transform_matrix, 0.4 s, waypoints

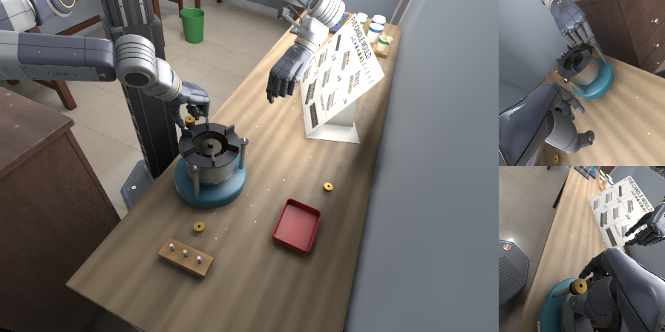R 343 -17 170, 1 -1 -100, -25 97 -1, 19, tips 16 23 124, 15 70 126, 6 44 70, -10 40 63, -21 39 56. L 385 234 193, 0 0 -100, -26 97 0, 21, tips 15 -22 124, 15 -72 125, 6 -44 74, -10 -40 66, -21 -39 59. Base. Camera 847 -221 649, -48 41 -77, 55 83 10
right matrix: -0.968 -0.250 0.007 0.343 -0.250 0.968 -0.006 -0.017 -0.005 -0.007 -1.000 0.170; gripper: 0.019; thumb: 0.016 0.023 0.124; index: 0.015 0.070 0.126; middle: 0.006 0.044 0.070; ring: -0.010 0.040 0.063; little: -0.021 0.039 0.056
left matrix: -0.966 -0.260 -0.001 0.385 -0.260 0.966 0.001 0.234 0.001 0.001 -1.000 0.193; gripper: 0.021; thumb: 0.015 -0.022 0.124; index: 0.015 -0.072 0.125; middle: 0.006 -0.044 0.074; ring: -0.010 -0.040 0.066; little: -0.021 -0.039 0.059
base: 0.000 0.000 0.000

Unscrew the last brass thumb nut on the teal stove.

right matrix: -0.958 0.287 0.003 0.343 0.287 0.958 -0.003 -0.017 -0.004 -0.002 -1.000 0.170; index: 0.015 0.071 0.126; middle: 0.006 0.044 0.073; ring: -0.010 0.041 0.066; little: -0.022 0.039 0.059
left matrix: -0.966 -0.260 -0.001 0.385 -0.260 0.966 0.000 0.234 0.001 0.001 -1.000 0.193; gripper: 0.020; index: 0.015 -0.071 0.125
